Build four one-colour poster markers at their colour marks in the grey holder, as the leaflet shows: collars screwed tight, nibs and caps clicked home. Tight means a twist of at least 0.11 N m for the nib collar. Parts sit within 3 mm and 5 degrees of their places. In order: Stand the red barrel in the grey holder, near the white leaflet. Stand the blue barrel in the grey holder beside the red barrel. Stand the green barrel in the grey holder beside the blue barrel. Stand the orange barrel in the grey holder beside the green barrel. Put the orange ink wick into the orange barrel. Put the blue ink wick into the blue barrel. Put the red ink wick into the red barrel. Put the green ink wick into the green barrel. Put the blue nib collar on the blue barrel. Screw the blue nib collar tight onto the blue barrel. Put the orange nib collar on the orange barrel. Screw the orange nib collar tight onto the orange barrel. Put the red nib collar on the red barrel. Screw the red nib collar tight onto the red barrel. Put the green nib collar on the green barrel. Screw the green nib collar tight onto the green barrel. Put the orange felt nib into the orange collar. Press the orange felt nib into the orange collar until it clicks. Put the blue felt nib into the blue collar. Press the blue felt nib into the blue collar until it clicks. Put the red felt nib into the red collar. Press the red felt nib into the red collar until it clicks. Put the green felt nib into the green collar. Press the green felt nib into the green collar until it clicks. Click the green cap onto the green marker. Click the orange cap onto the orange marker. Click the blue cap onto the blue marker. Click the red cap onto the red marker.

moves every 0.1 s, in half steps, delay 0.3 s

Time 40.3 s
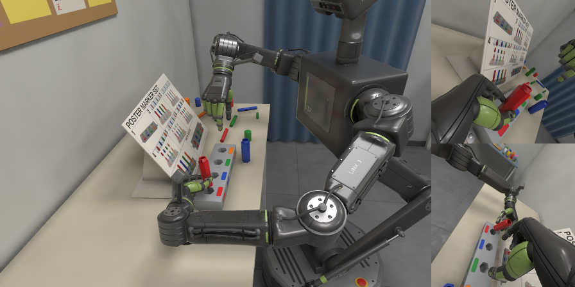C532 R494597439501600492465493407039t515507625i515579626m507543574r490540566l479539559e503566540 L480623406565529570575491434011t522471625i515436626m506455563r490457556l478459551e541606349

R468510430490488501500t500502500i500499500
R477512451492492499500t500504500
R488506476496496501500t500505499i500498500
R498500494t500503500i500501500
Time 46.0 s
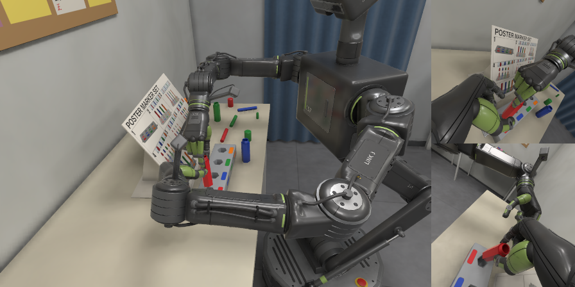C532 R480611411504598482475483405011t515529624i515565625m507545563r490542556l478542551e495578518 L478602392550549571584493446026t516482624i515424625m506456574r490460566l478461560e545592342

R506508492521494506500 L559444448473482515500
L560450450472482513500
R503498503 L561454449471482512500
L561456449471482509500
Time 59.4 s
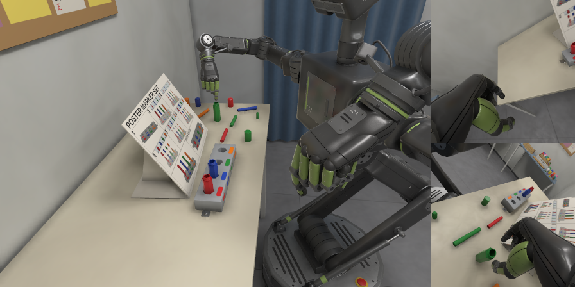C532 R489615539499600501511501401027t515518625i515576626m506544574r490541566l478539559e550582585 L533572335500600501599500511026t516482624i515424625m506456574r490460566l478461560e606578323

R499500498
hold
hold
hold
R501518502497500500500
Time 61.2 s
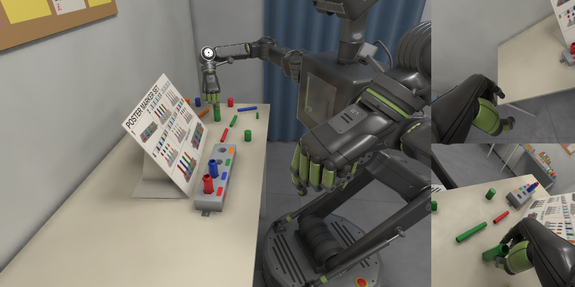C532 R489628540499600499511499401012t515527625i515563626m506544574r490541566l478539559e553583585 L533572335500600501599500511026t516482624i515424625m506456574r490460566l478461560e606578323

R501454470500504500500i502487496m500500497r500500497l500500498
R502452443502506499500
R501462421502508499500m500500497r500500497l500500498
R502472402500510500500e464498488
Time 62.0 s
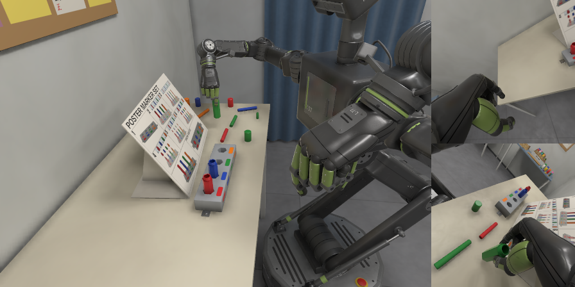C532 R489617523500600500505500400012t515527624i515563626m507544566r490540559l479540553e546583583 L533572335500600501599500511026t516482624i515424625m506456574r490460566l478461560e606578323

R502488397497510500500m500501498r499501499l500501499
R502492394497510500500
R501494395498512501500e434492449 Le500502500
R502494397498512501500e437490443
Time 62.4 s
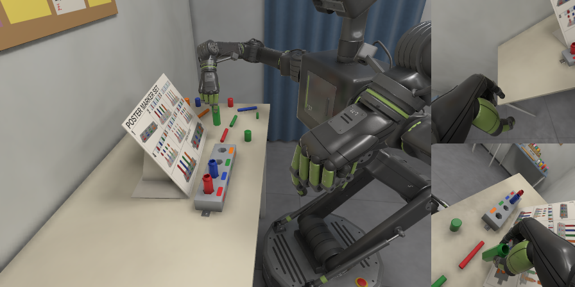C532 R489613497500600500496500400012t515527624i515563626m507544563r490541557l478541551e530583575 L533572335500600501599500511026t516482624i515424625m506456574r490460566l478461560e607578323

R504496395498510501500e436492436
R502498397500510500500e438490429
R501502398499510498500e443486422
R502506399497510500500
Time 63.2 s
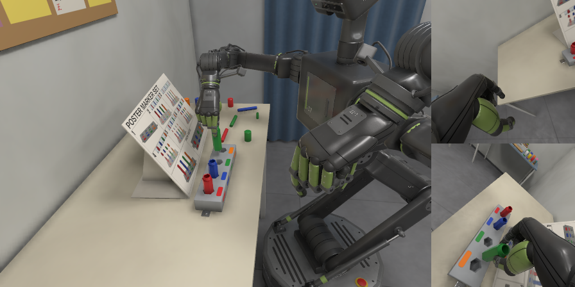C532 R488613450501600500481500402012t515527624i515563626m507545562r490542556l478542551e503579545 L533572335500600501599500511026t516482624i515424625m506456574r490460566l478461560e606578323

hold
hold
R501498502
hold
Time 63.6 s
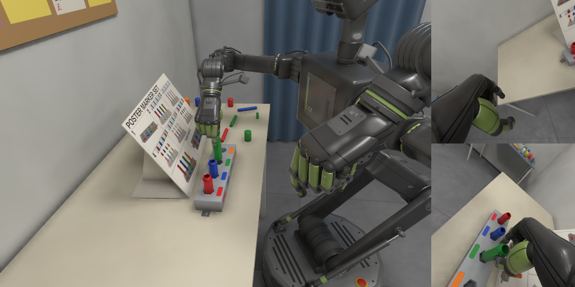C532 R488615444500600500479500402012t515527624i515563626m507545562r490542556l478542551e502579542 L533572335500600501599500511026t516482624i515424625m506456574r490460566l478461560e606578323

hold
R501498504
hold
hold
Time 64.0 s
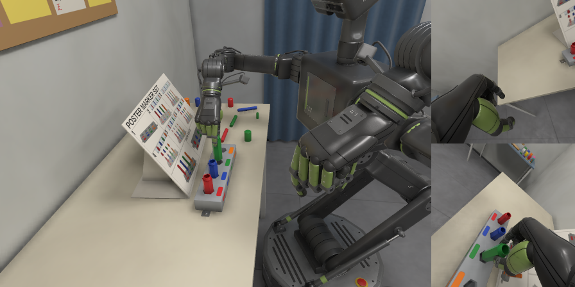C532 R488615444500600500479500402012t515527624i515563626m507545562r490542556l478542551e502579542 L533572335500600501599500511026t516482624i515424625m506456574r490460566l478461560e606578323

hold
R500508500502498499500
R500518497504498499500
R502518499
R501516502
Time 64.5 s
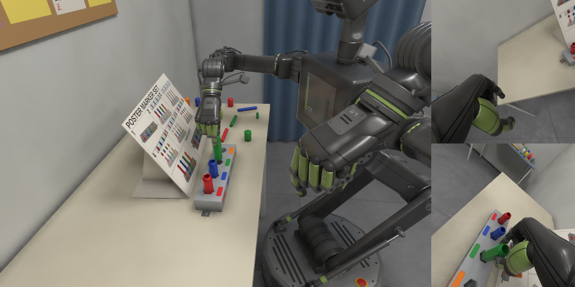C532 R488615444500600499479499402012t515527624i515563626m507545562r490542556l478542551e502579542 L533572335500600501599500511026t516482624i515424625m506456574r490460566l478461560e606578323

R500526503
R500536503
R501536502
R501526502
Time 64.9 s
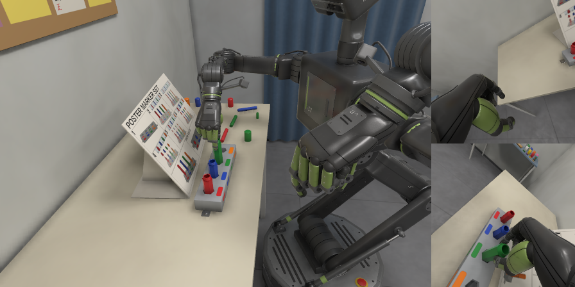C532 R488619444501600502480502402012t515527624i515563626m507545562r490542556l478542551e501581541 L533572335500600501599500511026t516482624i515424625m506456574r490460566l478461560e606578323

R501514502
hold
hold
Rt500510498i502490497r500501500
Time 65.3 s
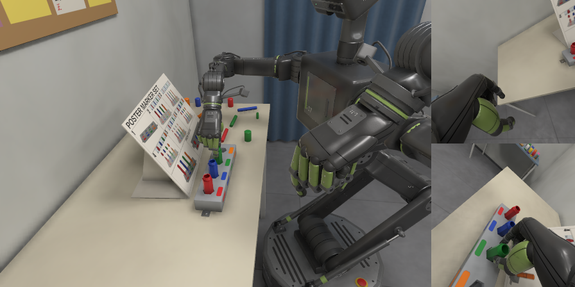C532 R488626444501600502480502402012t515527624i515563626m507545562r490542556l478542551e501585541 L533572335500600501599500511026t516482624i515424625m506456574r490460566l478461560e606578323

R500498503500502500500t500503499i501496499
R500498503500500500500t500499500i500501500r500499500
R501494502t500497500i499503500r500499500
R501470502t500495500i499505500
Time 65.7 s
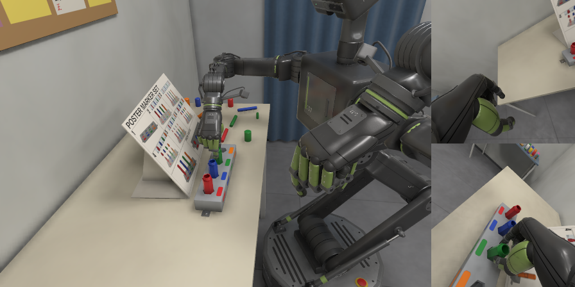C532 R488627444501600502480502402012t515527624i515563626m507545562r490542556l478542551e501585541 L533572335500600501599500511026t516482624i515424625m506456574r490460566l478461560e606578323

R506448501t501499500i500503500m500500502r500499502l500499501
R536448496500510500500t500493500i500509500m500499505r500500503l500498503e499460496
R567460496500522500500t500495500m500499506r500499503l500499503e500458497
R574468527498530501500t500496500m500500506r500499506l501498505
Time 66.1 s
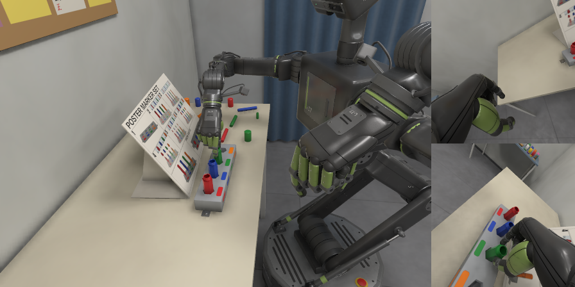C532 R488623444501600501480502402018t515523624i515567626m507545562r490541556l478542551e501584541 L533572335500600501599500511026t516482624i515424625m506456574r490460566l478461560e606578323

R564474564498534501500m500500506l501500503
R532480591500534500500m499500505r500500504l500500503
R502486605502534499500m499499504r500501503l500500502
R482490609502532499500m500500502r500500502
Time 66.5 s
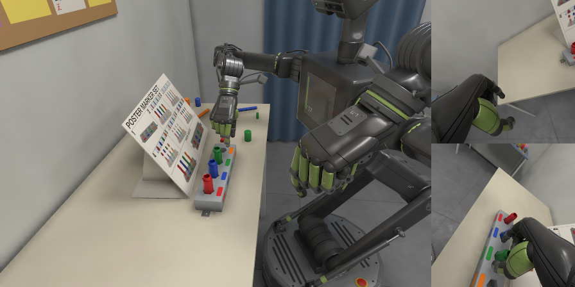C532 R502614447500600501463501407026t515518624i515575626m507544569r490540561l478540555e502576543 L533572334500600501599500511026t516482624i515424625m506456574r490460566l478461560e606578323

R473492608500532500500m500500501r500500502
R466496606500534500500l501500501
R462498605502534499500
R457496604502534499500l501500501
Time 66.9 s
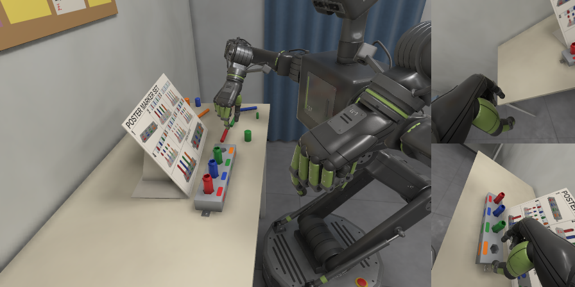C532 R502611469500600501441501419026t515518624i515575626m506544574r490540565l478540558e515575561 L533572335500600501599500511026t516482624i515424625m506456574r490460566l478461560e606578323

R452496602500534500500
R450498599500532500500
R449500598500532500500
R447500596501534502500
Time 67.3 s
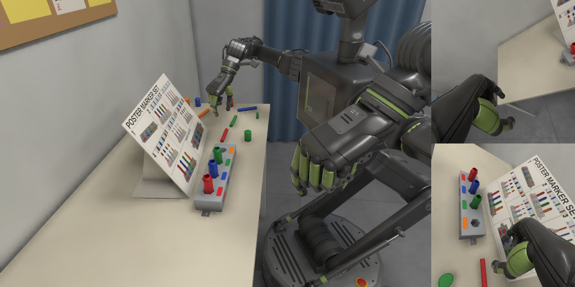C532 R494611492501600500422501437026t515518624i515575626m506544574r490540566l479540559e533579577 L533572335500600501599500511026t516482624i515424625m506456574r490460566l478461560e606578323

R446500595501534502500
R443500594500534500500
R440500594500534500500
R439500593501532502500
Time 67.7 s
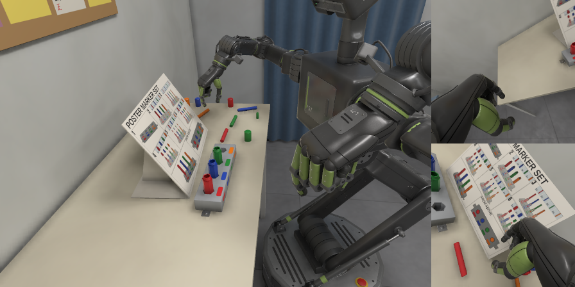C532 R483611514500600500409500459026t515518624i515575626m506544574r490540566l479539559e547581584 L533572335500600501599500511026t516482624i515424625m506456574r490460566l478461560e606578323

R438502591501532502500
R437502589501534502500
R435502588500534500500
R433502585500534500500
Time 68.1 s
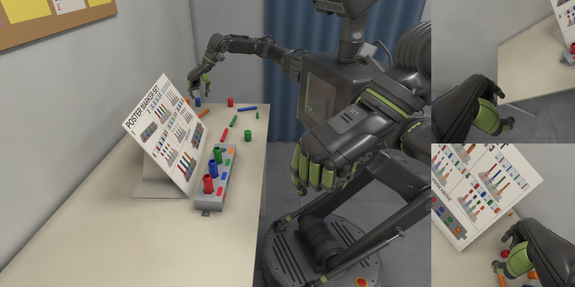C532 R471611535500600500402500483026t515518624i515575626m506544574r490540566l479539559e552581585 L533572335500600501599500511026t516482624i515424625m506456574r490460566l478461560e606578323

R430502585501534502500
R427504582501534502500e462494485 Le500502500
R426504580501534502500e455490480
R424502577501532502500
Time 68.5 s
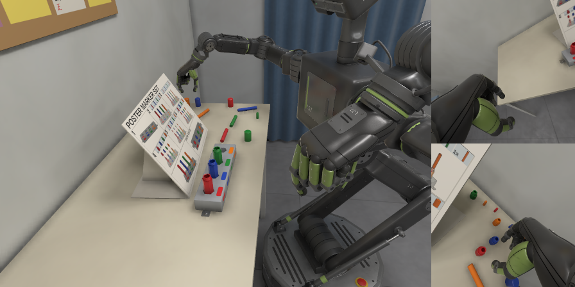C532 R457612555501600499400501509026t515518624i515575626m506544574r490540566l479539559e549582584 L533572335500600501599500511026t516482624i515424625m506456574r490460566l478461560e606578323

R422506575501532502500
R417506572501534502500
R416504568501534502500
R424504556503528503500
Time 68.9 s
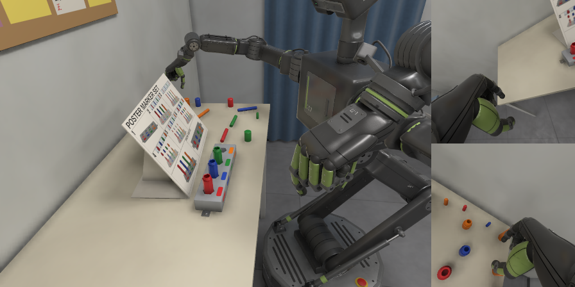C532 R441614573501600499406501533026t515518624i515575626m506544574r490540566l479539559e539580580 L533572335500600501599500511026t516482624i515424625m506456574r490460566l478461560e606578323

R433504545503524503500
R455502527501516502500
R481498508
R496496501503502503500
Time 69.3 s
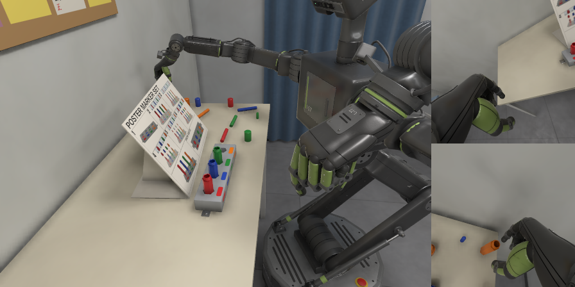C532 R425615588501600500416501554026t515518624i515575626m506544574r490540566l479539559e522579569 L533572335500600501599500511026t516482624i515424625m506456574r490460566l478461560e606578323

hold
hold
hold
hold
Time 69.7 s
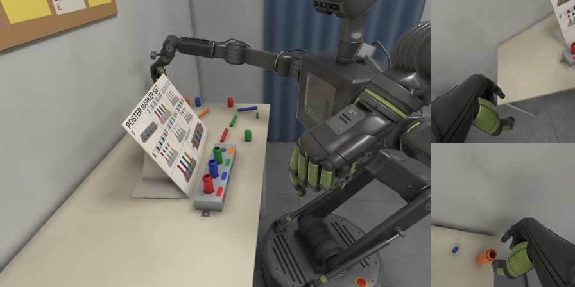C532 R421616591500600500419500559026t515518624i515575626m506544574r490540566l479539559e515578562 L533572335500600501599500511026t516482624i515424625m506456574r490460566l478461560e606578323

hold
R500498497
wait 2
R502496499
hold
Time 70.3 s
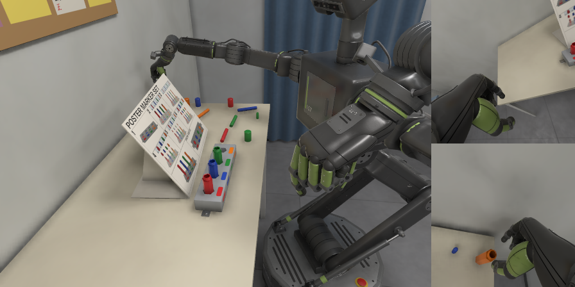C532 R421616591500600500419499559026t515518624i515575626m506544574r490540566l479539559e515578562 L533572335500600501599500511026t516482624i515424625m506456574r490460566l478461560e606578323

R502500499500502500500
R506516498502508499500
R507532496502514499500t500505500i500493500
R504542499499512498500
R502544499499506498500t500505500i500493500
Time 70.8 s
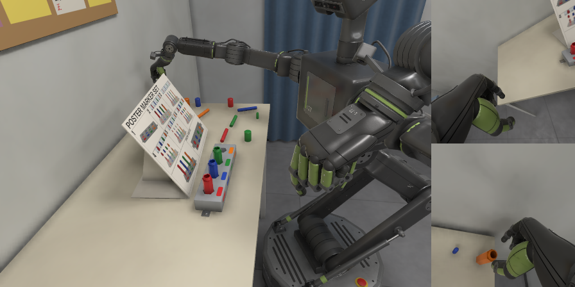C532 R421616590500600501420499560026t515518624i515575626m506544574r490540566l479539559e515578562 L533572335500600501599500511026t516482624i515424625m506456574r490460566l478461560e606578323

R502538499t500504500i500493500
R500528500t500504500i500493500
R500514500t500504500i501493500
Rt500505500i501492500
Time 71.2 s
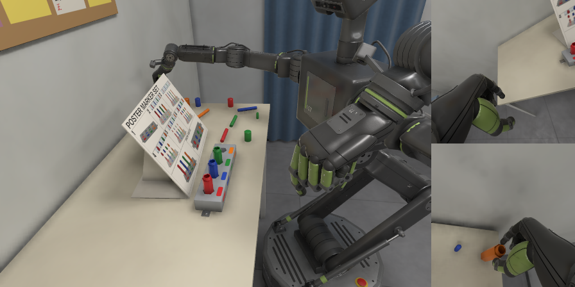C532 R422626590501600501424500565018t515523624i515568626m506544574r490540566l479539559e515582562 L533572335500600501599500511026t516482624i515424625m506456574r490460566l478461560e606578323

Rt500503499i501494498
R503498500t501508498i501490497m500500498r500500498l500500499
Rt501514496i502486495m500500497r500500497l500500497
R501494502
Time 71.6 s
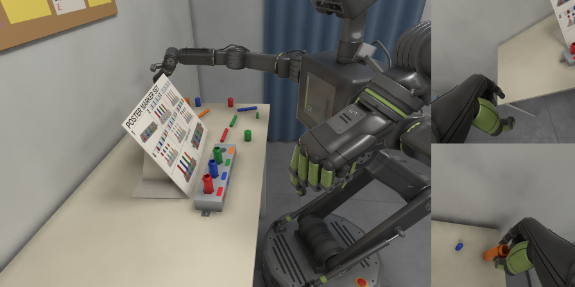C532 R422628590501600501424500565013t515525625i516563627m506544574r490540566l479539559e515584562 L533572335500600501599500511026t516482624i515424625m506456574r490460566l478461560e606578323

R500476500t501516496i502486495m500500497r500500497
R506456495m500500497r500500497l501501498
R526436481t501514497m500500497l501501498
R547424469501502502500i502486496m500500497r500500497l501501498
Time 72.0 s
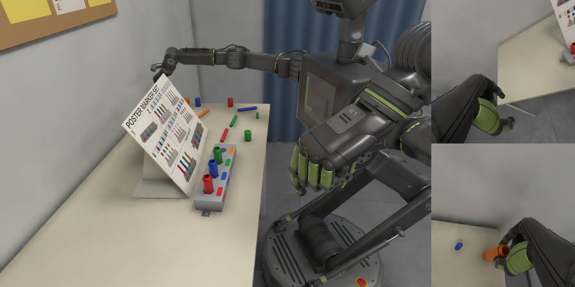C532 R422627590501600501424500565012t515526624i516562626m506544571r490540563l479540556e515583562 L533572335500600501599500511026t516482624i515424625m506456574r490460566l478461560e606578323

R560424453t502514497m500500497l500500498
R565430438m500500497r500501497l500500498e544478537
R566440429
R566450424m500500497r500501498l500501498
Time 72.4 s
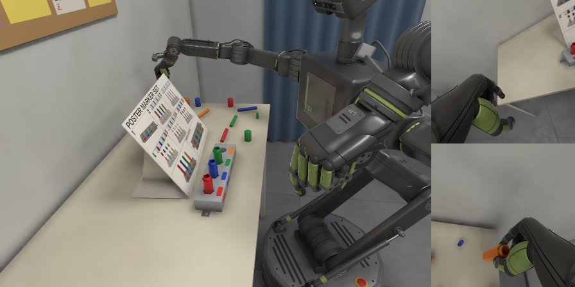C532 R428614585500600501425499566012t515526624i515562626m506544568r490540560l479541554e520580567 L533572335500600501599500511026t516482624i515424625m506456574r490460566l478461560e606578323

R564458421
R564462415m500501498r500501498
R565470412
R562474409499502498500
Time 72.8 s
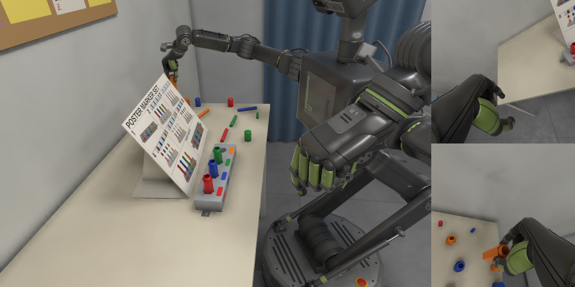C532 R442602569500600501425499566012t515526624i515562626m506544564r490541558l479541552e529577574 L533572335500600501599500511026t516482624i515424625m506456574r490460566l478461560e606578323

R559478409r499502499
R559482409e483484486
R560486406e480480483
R558488404e471478475
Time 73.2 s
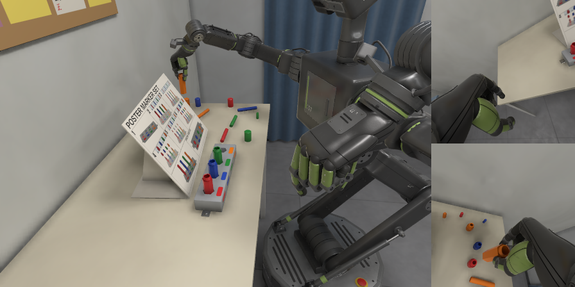C532 R455596549499600501425499566013t515526624i515562626m506545563r490542556l478541551e530576575 L533572335500600501599500511026t516482624i515424625m506456574r490460566l478461560e606578323

R557492403e470466470
R555496404e475446466
R555500404e475434458
R554502403e472434448
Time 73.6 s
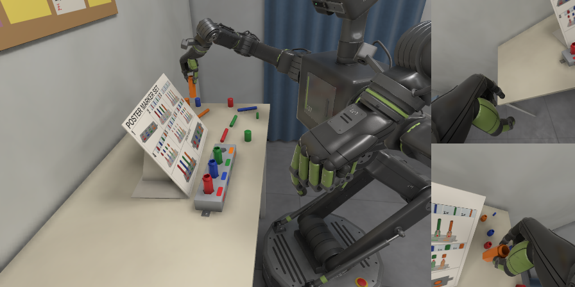C532 R467593528500600501425499566013t515526624i515562626m506545563r490543556l478542551e526572571 L533571335500600501599500511026t516482624i515424625m506456574r490460566l478461560e606578323

R554506403e470436439
R551512402e475430430
R549516402e480422420
R547520403e487420409
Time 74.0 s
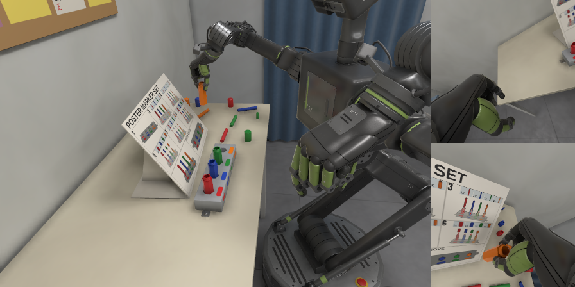C532 R478593506500600500425500566013t515526624i515562626m506545563r490543556l478542551e520560562 L533572335500600501599500511026t516482624i515424625m506456574r490460566l478461560e606578323

R543526404e493424399
R538534405e497436393
R531546409499502498500e486466389
R520556421e474500400
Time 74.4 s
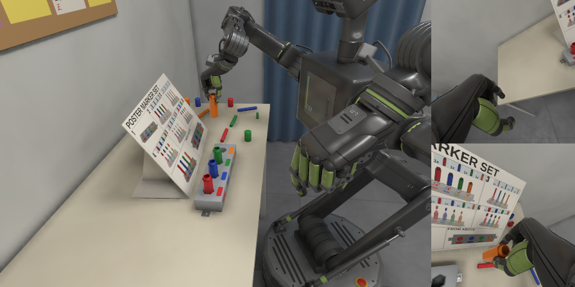C532 R488597484500600500425500566013t516526624i515562626m506545563r490543556l478542551e515543545 L533572335500600501599500511026t516482624i515424625m506456574r490460566l478461560e606578323

R504562442e470520426
R493556464496498498500e476524452
R494532484e486516477
hold
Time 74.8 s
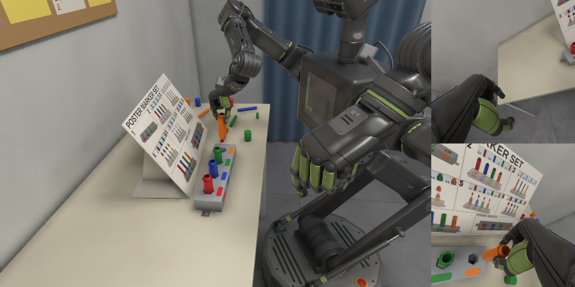C532 R494608465500600501426500567013t516526624i515562626m506545563r490543556l478542551e512535521 L533572334500600501599500511026t516482624i515424625m506456574r490460566l478461560e606578323

hold
hold
hold
hold
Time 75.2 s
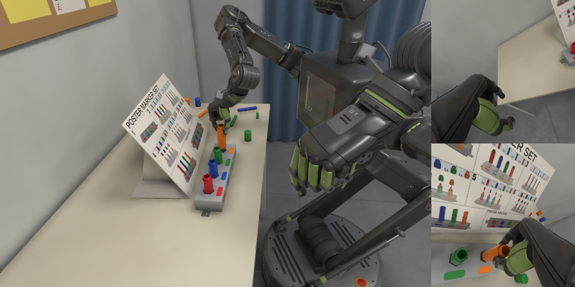C532 R493614461501600499426501567013t516526624i515562626m506545563r490543556l478542551e508539515 L533572335500600501599500511026t516482624i515424625m506456574r490460566l478461560e606578323

R499500506
hold
hold
hold
R498506504499498498500
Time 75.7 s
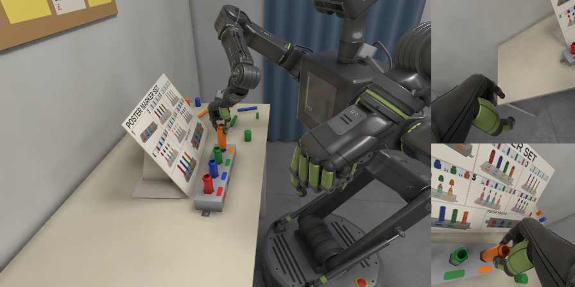C532 R492614462501600499426501567013t516526624i515562626m506545563r490543556l478542551e508539515 L533572335500600501599500511026t516482624i515424625m506456574r490460566l478461560e606578323

R495514507496496498500
R495516507496496498500
R498514504
R501512502499500498500
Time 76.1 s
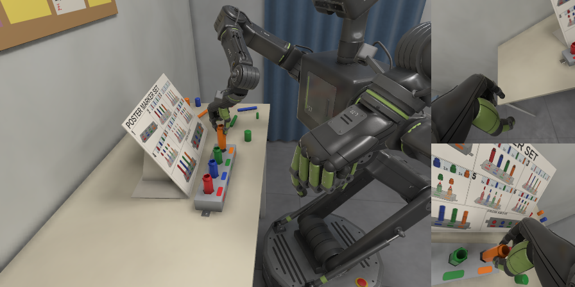C532 R492616462502600498425502566013t516526624i515562626m506545563r490543556l478542551e508539516 L533572335500600501599500511026t516482624i515424625m506456574r490460566l478461560e606578323

R501516502
R500526503
R501536502
R500530500
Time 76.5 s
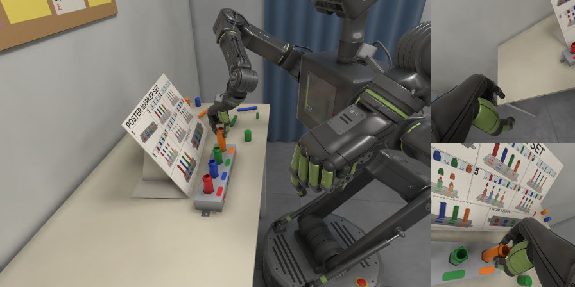C532 R492619462503600497424504565013t516526624i515562626m506545563r490543556l478542551e507541517 L533572335500600501599500511026t516482624i515424625m506456574r490460566l478461560e606578323

R500520503t500514496
R500510503
R501502502
hold
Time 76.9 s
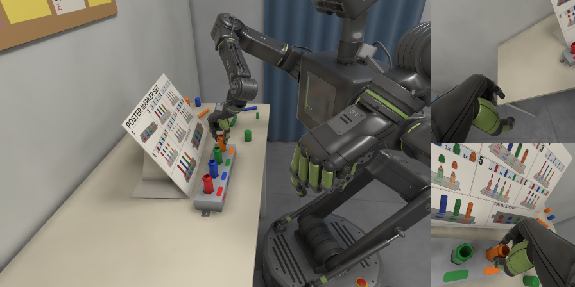C532 R492626462503600497424504565013t515526624i515562626m506545563r490543556l478542551e504545516 L533572335500600501599500511026t516482624i515424625m506456574r490460566l478461560e606578323

hold
Rt500507499i501493498
R501500502500502500500t501500500i500499500
R501500502500500500500t500498500i500502500
R500496503t500496500i499504500
R501474504t500492500i500512499m500500502r500499502l500499502
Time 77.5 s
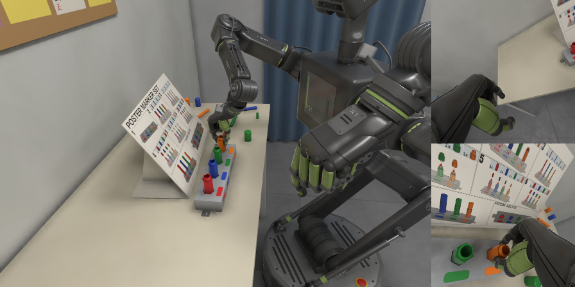C532 R492627462503600497424504565013t515526624i515562626m506545563r490543556l478542551e504546515 L533572335500600501599500511026t516482624i515424625m506456574r490460566l478461560e606578323

R501450507t500499500i500505499m500501503l501498502
R497444531497498503500i500504500m500499506r500498506l500498505
R493454558492498506500t500505500m500500506r500499504l500499504e529478578
R490474584491498508500m500499504e533492602
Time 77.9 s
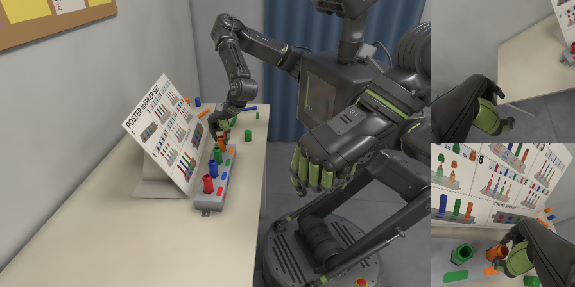C532 R492625462503600497424504565020t515521624i515566626m506545563r490543556l478541551e505545516 L533572335500600501599500511026t516482624i515424625m506456574r490460566l478461560e606578323

R485492601491496511500m500500502r500498503l501500502e538514620
R483500608491496511500i500499499m500500502r500498504e545532629
R485504607489498509500m500500502l501500502e555546631
R486508605489498509500m500500502r500500502e568560628
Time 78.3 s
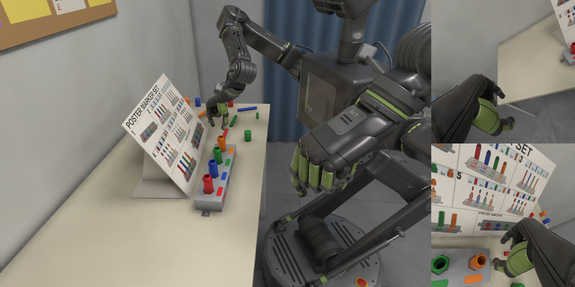C532 R490615473499600492423504564020t515523624i515571626m506545570r490541561l478539556e511541532 L533572335500600501599500511026t516482624i515424625m506456574r490460566l478461560e606578323

R486510605491496511500m500500502r500501501l500500502e583576621
R486514605491496511500r500501501e595604616
R485514604489498509500e604630603
R485516607489498509500m500499501e616634580
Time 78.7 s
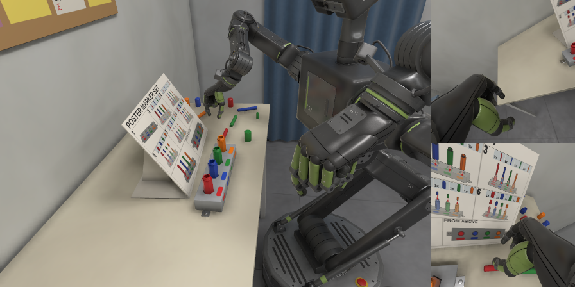C532 R487616497492598484421504562019t515524624i515570625m506544572r490539565l479539558e524551561 L533572335500600501599500511026t516482624i515424625m506456574r490460566l478461560e606578323

R486518608491498511500
R485516607491498511500
R483518605491498511500e611592511
R485520604489498509500e601582499
